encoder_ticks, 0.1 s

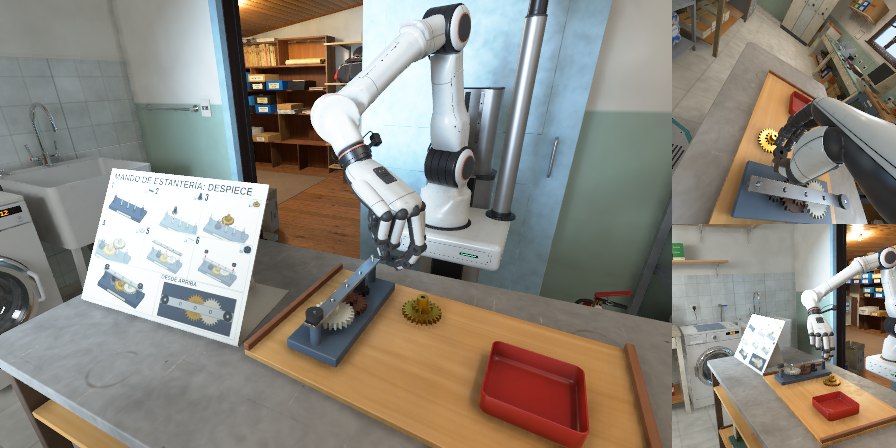R joints 16 9 112 17 80 -134, 517 4 982, -1 0 -100, 24 97 0, 19, tips 22 47 176, 33 86 177, 8 89 178, -14 60 79, -31 59 72. Torso joints 484. Base. Camera 1104 209 1306, -80 -46 -38, -49 87 -2
2233,2146,3319,2246,2961,527,19,22,47,176,33,86,177,8,89,178,-14,60,79,-31,59,72,484,0,0,2048

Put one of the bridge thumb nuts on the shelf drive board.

2177,2117,3379,2360,2795,686,4,22,63,171,32,80,175,8,80,174,-14,60,79,-31,59,72,484,0,0,2048
